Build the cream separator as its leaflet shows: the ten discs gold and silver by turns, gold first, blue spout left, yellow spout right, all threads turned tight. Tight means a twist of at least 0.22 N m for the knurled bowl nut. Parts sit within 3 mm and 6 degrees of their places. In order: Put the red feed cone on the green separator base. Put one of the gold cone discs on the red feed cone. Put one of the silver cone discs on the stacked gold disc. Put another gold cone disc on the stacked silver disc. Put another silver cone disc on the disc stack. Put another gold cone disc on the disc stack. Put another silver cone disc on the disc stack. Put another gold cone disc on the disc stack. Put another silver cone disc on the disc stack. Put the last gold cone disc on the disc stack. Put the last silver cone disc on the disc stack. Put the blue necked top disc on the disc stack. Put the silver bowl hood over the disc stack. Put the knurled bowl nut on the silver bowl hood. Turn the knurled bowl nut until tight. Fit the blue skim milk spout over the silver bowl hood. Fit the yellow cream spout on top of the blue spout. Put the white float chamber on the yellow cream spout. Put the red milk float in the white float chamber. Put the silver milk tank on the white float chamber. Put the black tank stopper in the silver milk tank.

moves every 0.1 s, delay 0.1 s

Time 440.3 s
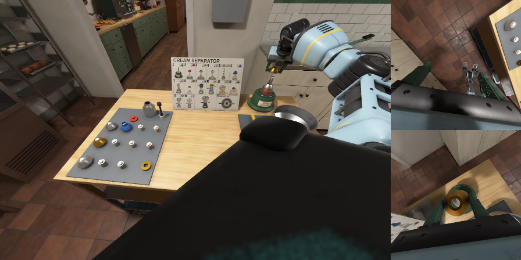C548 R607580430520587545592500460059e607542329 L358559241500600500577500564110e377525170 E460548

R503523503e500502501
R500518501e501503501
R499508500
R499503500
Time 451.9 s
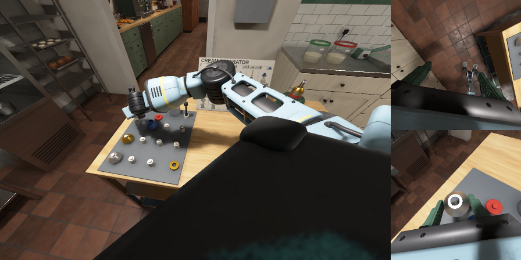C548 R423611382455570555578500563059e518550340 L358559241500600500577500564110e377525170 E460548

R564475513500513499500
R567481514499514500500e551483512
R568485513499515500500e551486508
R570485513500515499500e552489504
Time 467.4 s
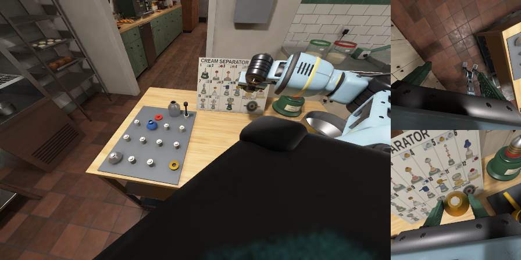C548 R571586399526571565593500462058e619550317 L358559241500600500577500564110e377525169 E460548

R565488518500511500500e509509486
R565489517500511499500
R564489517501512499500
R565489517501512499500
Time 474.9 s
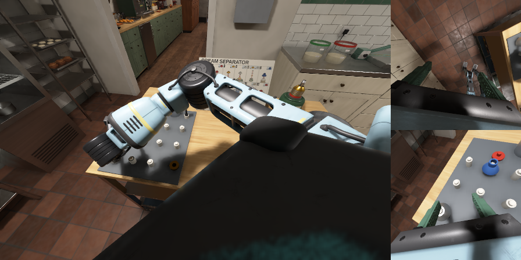C548 R419615333468571563589500546075e501547330 L358559241500600500577500564110e377525170 E460548

R479513490
R491511496500498500500
R497506500
R500503501
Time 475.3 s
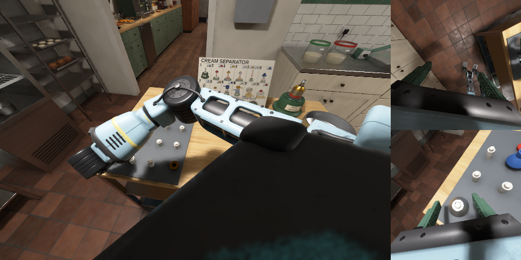C548 R408620327464571560586500552075e494553323 L358559241500600500577500564110e377525170 E460548

hold
hold
hold
R500500501
hold
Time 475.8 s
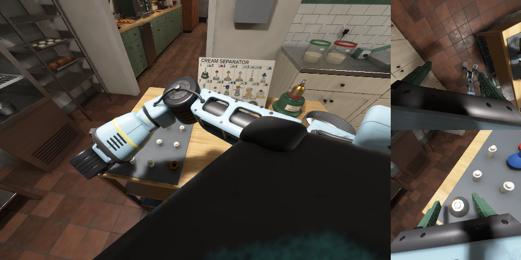C548 R408621327463571560585500552075e494553323 L358559241500600500577500564110e377525170 E460548

hold
hold
R500509500
R501518499
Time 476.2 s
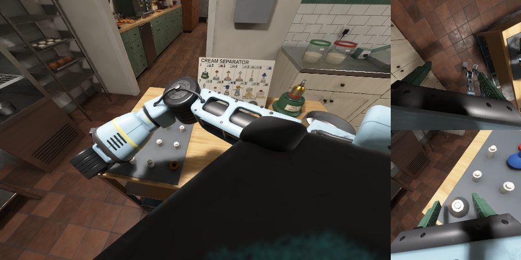C548 R408623327463571560585500552075e494554322 L358558241500600500577500564110e377525170 E460548

R501521499
R500518500
R500512500
R500507499500500500480
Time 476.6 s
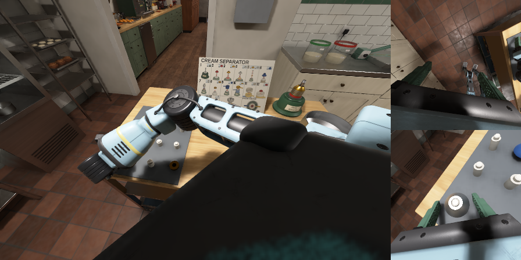C548 R408630327463571560585500552075e494558321 L358559241500600500577500564110e377525169 E460548

hold
hold
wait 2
R500500501500500500495
hold
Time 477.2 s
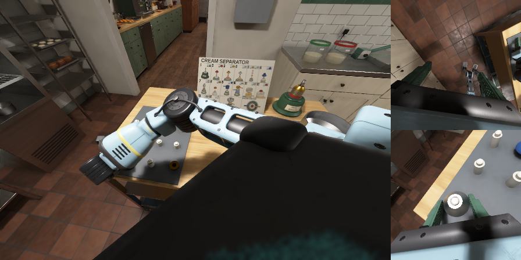C548 R408631327463571560585500552058e493560321 L358559241500600500577500564110e377525169 E460548

hold
hold
R500485500
R502470500
R509463505500502500500e508473512
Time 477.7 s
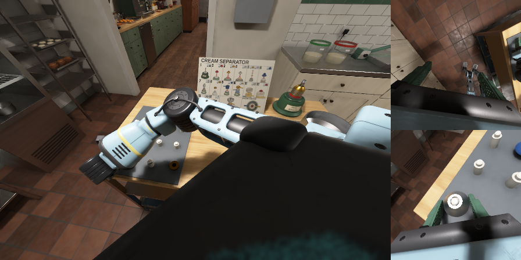C548 R408629327463571560585500552058e494558321 L358559241500600500577500564110e377525169 E460548

R520465510500504500500
R535470519500506500500
R550477527500509500500
R558483531500510500500e541482529
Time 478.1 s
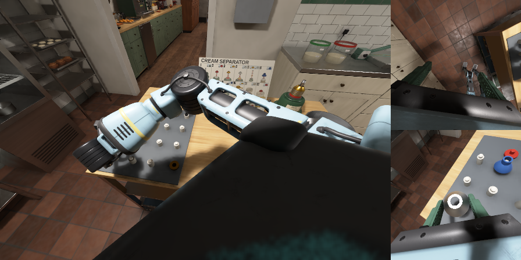C548 R420612333467570563589500546058e505546333 L358559241500600500577500564110e377525170 E460548

R560487531500511499500e544483526
R561490531499511499500e547487524
R561491531499511500500e550490521
R561491532500511500500e551491517
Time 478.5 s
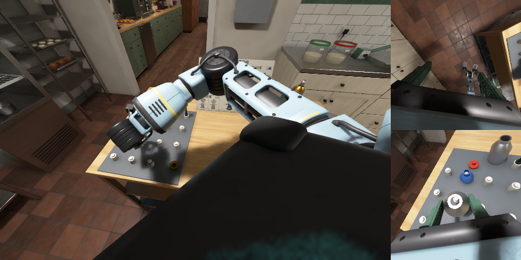C548 R442607345476571566594500534058e520541341 L358559241500600500577500564110e377525169 E460548

R561490532501511499500e552491513
R562491531500511499500e555493510
R561490531500511500500e557494506
R561490530500511500500e557495502
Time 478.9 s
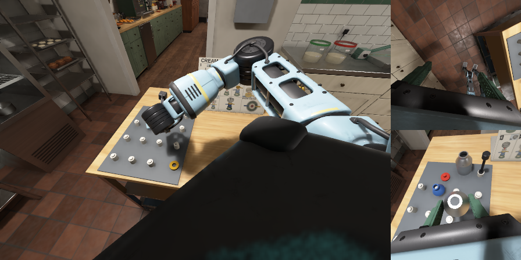C548 R469603358486571569598500519058e543537347 L358559241500600500577500564110e377525169 E460548

R561489529500511499500e558497498
R562491528500511499500e556500493
R561489528500511500500e558502489
R562490527500510500500e556505485
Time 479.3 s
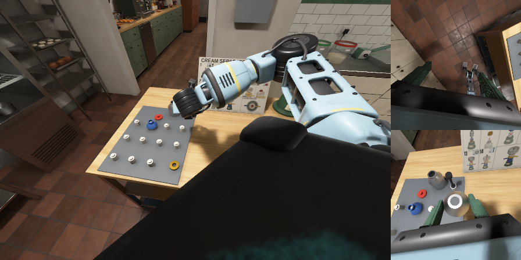C548 R495598371498571571600500503058e569536346 L358559241500600500577500564110e377525169 E460548

R563491526500510499500e555508481
R562487525501511500500e550508478
R562489525500511500500e547510475
R563492523500511499500e543515474
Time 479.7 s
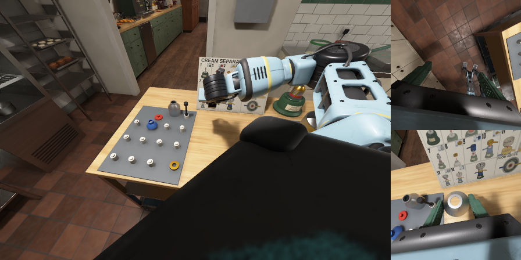C548 R522593382508571570599501487058e593538338 L358558241500600501577500564110e377525169 E460548

R563488523501511499500
R564490522500511499500
R564489522500511500500
R564489521500511500500
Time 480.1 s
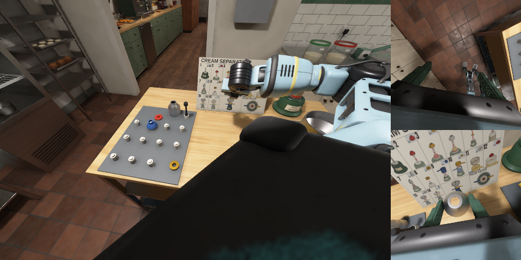C548 R550589392520571568596500472058e611545326 L358559241500600500577500564110e377525169 E460548

R564489520501510499500
R565489519501511499500e516515478
R565490518500511500500
R564490517500511500500
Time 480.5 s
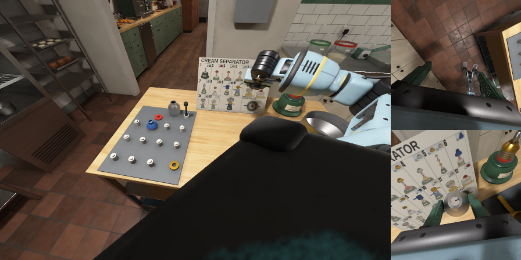C548 R578584401531571564590500457058e620551315 L358558241500600500577500564110e377525169 E460548

R565490516500511499500
R564489517500510499500
R564489517500510499500e501502498
R564488517501511499500e498500503
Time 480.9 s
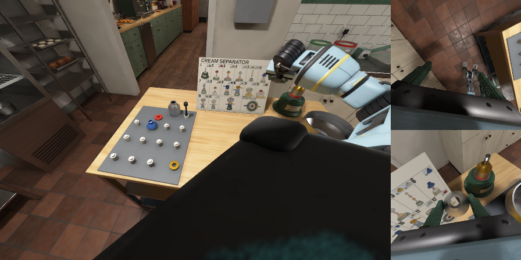C548 R606580409540571558582500443058e623553311 L358559241500600500577500564110e377525169 E460548

R564489517501511499500e496497506
R562492517501510500500e494492510
R557499515501510499500e492491513
R544508512501508499500e492493511
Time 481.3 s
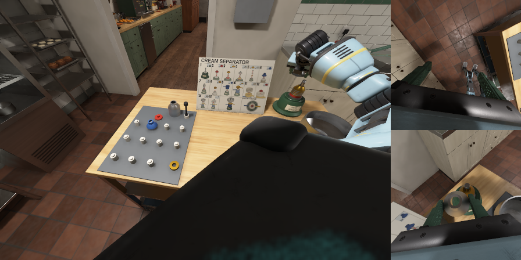C548 R637576417549572550571500429058e620551315 L358558241500600500577500564110e377525169 E460548

R530517509500505499500
R514522505
R504523502
R499517501
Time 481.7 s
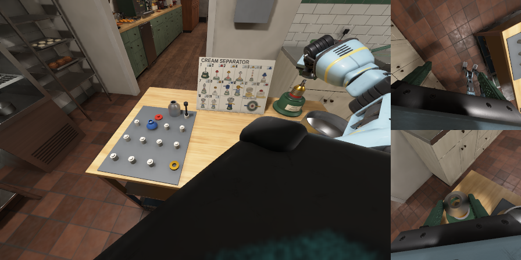C548 R649582419553571546566500425058e619550317 L358558241500600500577500564110e377525169 E460548

R499509501
R498503501
R499501500
hold
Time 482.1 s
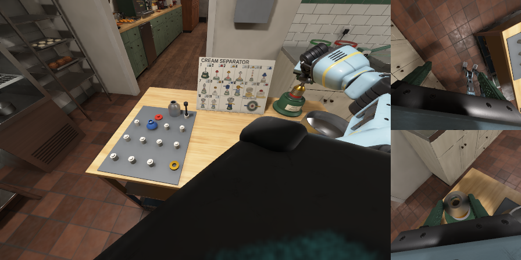C548 R649587420553571547566500425058e619550317 L358558241500600500577500564110e377525169 E460548

hold
hold
R500510500
R500520499
R500520500
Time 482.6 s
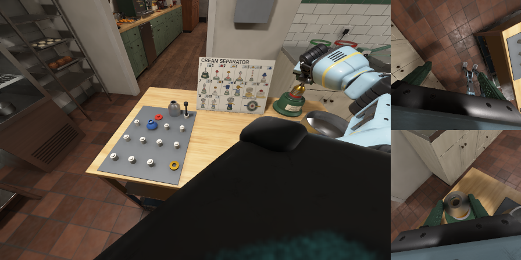C548 R649589420553571546566500425058e619550317 L358558241500600500577500564110e377525169 E460548

R500516500
R500510500
R500506500
hold
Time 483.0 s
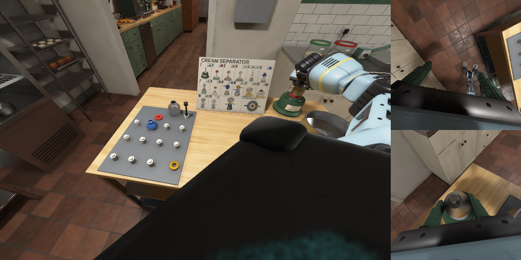C548 R649596420553571547566500425058e619550317 L358558241500600500577500564110e377525169 E460548

hold
hold
hold
R500500499500500500514
hold
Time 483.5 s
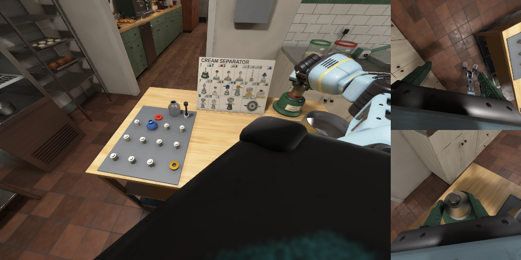C548 R649597420553571546566500425064e619550317 L358558241500600500577500564110e377525169 E460548

hold
hold
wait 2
R500485501
R500468501
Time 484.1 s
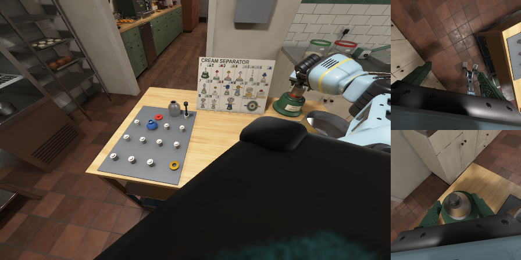C548 R649596419553571546566499425072e619550317 L358558241500600500577500564110e377525169 E460548

R497455499
R493449499
R486448498500499500500
R478453497500497500503
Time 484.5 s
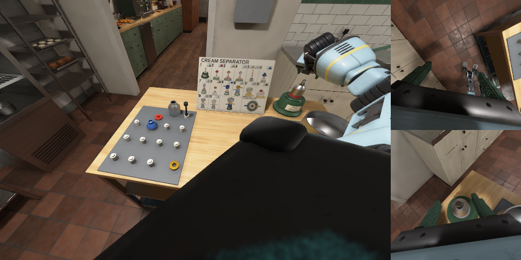C548 R646576419553571547567500425072e619549317 L358558241500600500577500564110e377525169 E460548

R466465494500496500500e500502500 Le499500500
R454480492500495500500
R444496490500494500500
R437509488500493500500
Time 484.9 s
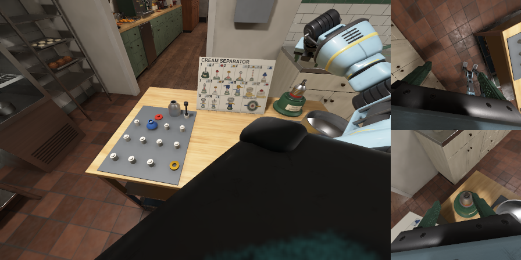C548 R630563416549571551572500430075e619548316 L358558241500600500577500564110e377525169 E460548

R434516487500492500500
R434518488500492500500
R434518488500492501500
R433518487499492501500
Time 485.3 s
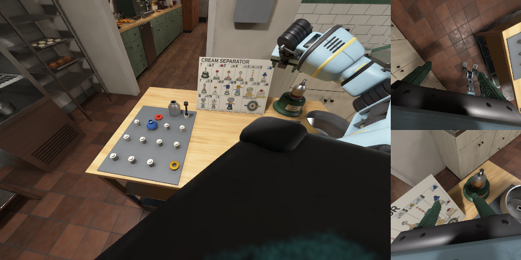C548 R602568410544570557579500439075e620549316 L358558241500600500577500564110e377525169 E460548

R433518487499492501500
R433518487499492501500
R434517487499492500500
R435517487500492500500e477486523
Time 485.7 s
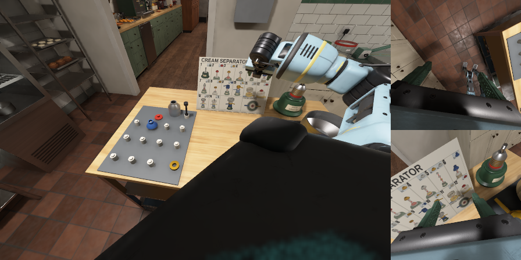C548 R574576405536571561586500449075e615546322 L358558241500600500577500564110e377525169 E460548

R435517487500492501500e473483524
R434515488500492501500e468482525
R435518487499492500500e463487525
R434515487499492500500e459487524
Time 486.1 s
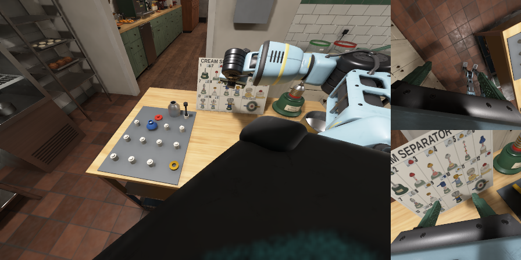C548 R545584399529570565591500459075e602540332 L358559241500600500577500564110e377525169 E460548

R434515487499492501500
R435516487500492500500
R435516487500491500500
R435515487500491501500e446498514
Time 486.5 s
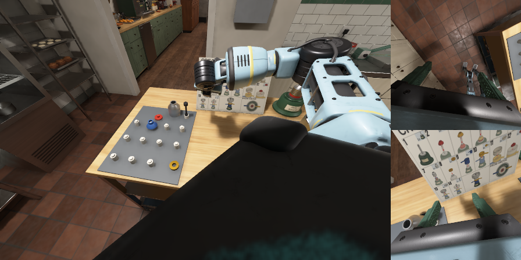C548 R516590394522570568595499470075e582536343 L358559241500600500577500564110e377525169 E460548

R435516486500492501500e445497510
R434516486500492500500
R434515487500492500500
R435516487500492500500
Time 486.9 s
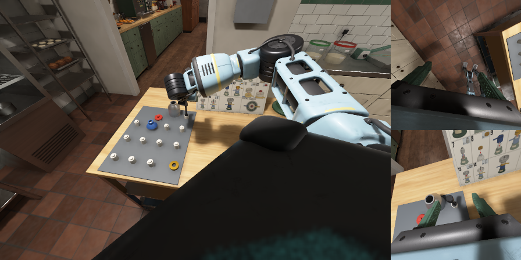C548 R487598388513571570598500482075e558536348 L358559241500600500577500564110e377525170 E460548

R435515487500492501500
R435516486500492500500e445510491
R437517487500492500500e446511487
R439520488500492500500e449515483
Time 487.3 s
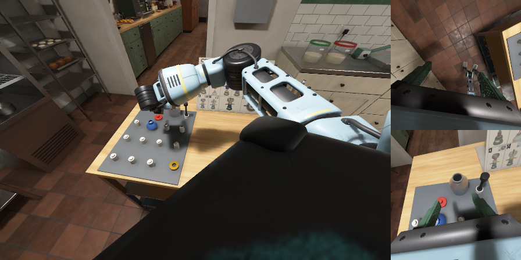C548 R456605381504571570600499495075e527542344 L358559241500600500577500564110e377525169 E460548

R450522490500493501500
R465526492500495501500
R481526496
R493524499501498500500
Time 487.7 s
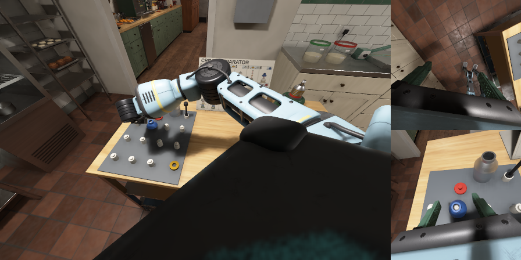C548 R440615378499571570600500501075e515548338 L358559241500600500577500564110e377525169 E460548

R499517501
R500510501
hold
hold
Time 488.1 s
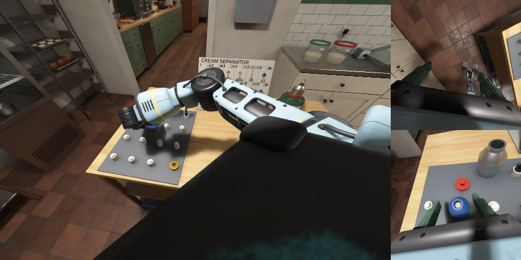C548 R439621378498571571600500503075e512553336 L358559241500600500577500564110e377525169 E460548

hold
hold
R500500500
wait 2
R500509500
R501518499
R501521499
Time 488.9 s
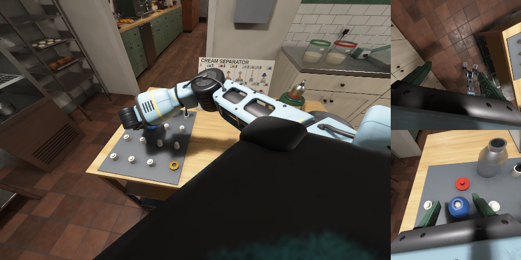C548 R439624378498571571600500503075e511556336 L358559241500600500577500564110e377525170 E460548

R500518500
R500512500
R501506500500500500480
R500502500
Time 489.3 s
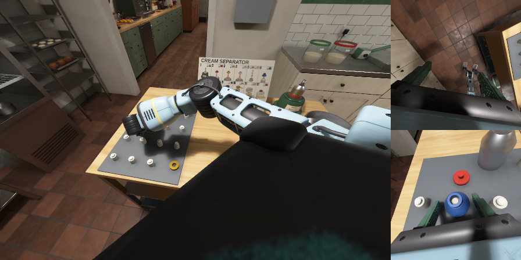C548 R439630377498571571600500503075e510559335 L358559241500600500577500564110e377525169 E460548

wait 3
R500500500500500500495
hold
hold
R500485500
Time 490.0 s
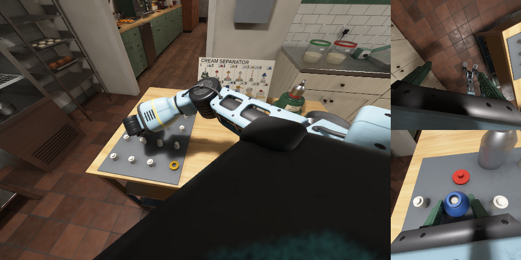C548 R439631377498571571600500503058e510559335 L358559241500600500577500564110e377525169 E460548

R501469500
R508457502500502500500e513470510
R518455504499503500500
R535457508499505500500
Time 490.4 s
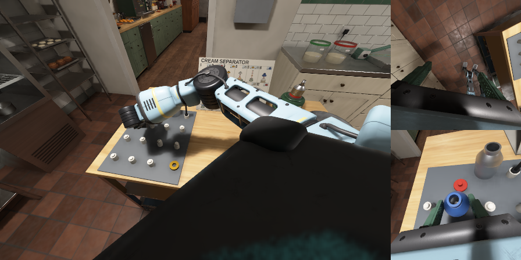C548 R442617378499570571600500502058e513552338 L358559241500600500577500564110e377525169 E460548

R550464511500506500500
R560474513500507500500
R565481514500508500500e553482513
R566485515500509500500
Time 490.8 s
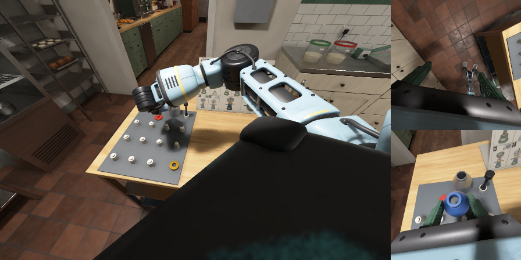C548 R463603382505571571600500493058e532541345 L358559241500600500577500564110e377525169 E460548

R566485514500509499500
R567486514499508499500
R566485514500508500500
R566485514500508500500e557494493
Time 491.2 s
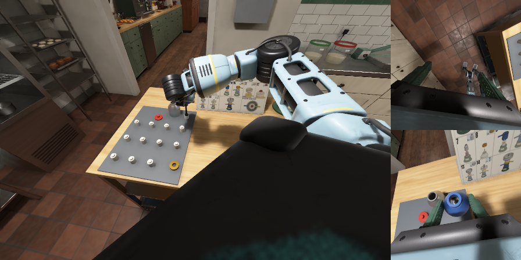C548 R492596389513571569598500481058e556537348 L358559241500600500577500564110e377525169 E460548

R566486513500509499500
R566485513500509499500
R565486513500508500500
R565485513500508500500
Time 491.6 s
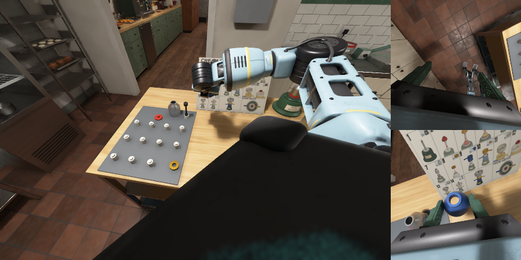C548 R524589395522571567595500468058e586537341 L358559241500600500577500564110e377525169 E460548

R565485514500508500500
R565485513500508499500
R565485513500508499500
R565485513500508499500
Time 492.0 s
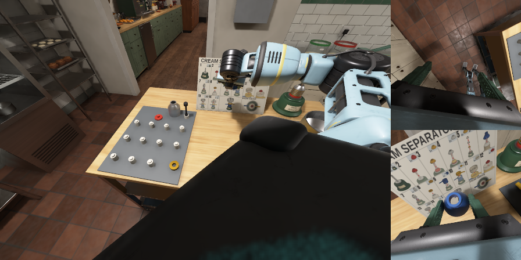C548 R552582401530571564590500457058e605542331 L358559241500600500577500564110e377525169 E460548

R565485513500508500500
R565486513500508500500
R565486513501508500500
R565485513501508499500e515512482
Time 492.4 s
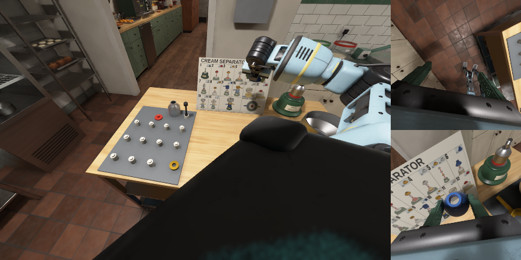C548 R577577406536571560585500448058e614546323 L358559241500600500577500564110e377525169 E460548

R565484513500508499500e510512486
R564485513500508499500e507509490
R564485513501508500500e505505493
R565485512500508499500
